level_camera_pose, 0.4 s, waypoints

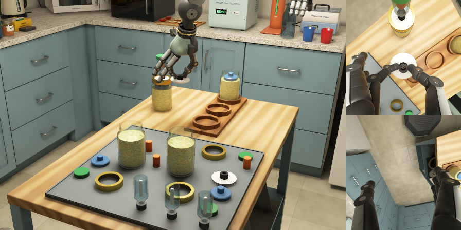R 545 282 1739, 0 100 0, -60 0 -80, 126, tips 0 -75 145, 23 74 147, 0 74 147, -23 74 147. L 30 438 1346, -11 97 23, 91 1 40, 17, tips 0 18 145, 23 -83 142, 0 -16 146, -23 -86 141. Base. Camera 615, 0 40 92, 100 -1 0
R636571685500600500440500420126t500500500i500500500m500500500r500500500 L508609586489597523591501540017t500500500i500500500m500500500r500500500 B500500500

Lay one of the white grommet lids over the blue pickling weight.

L536608611493597523596500527002t500494498m500508498
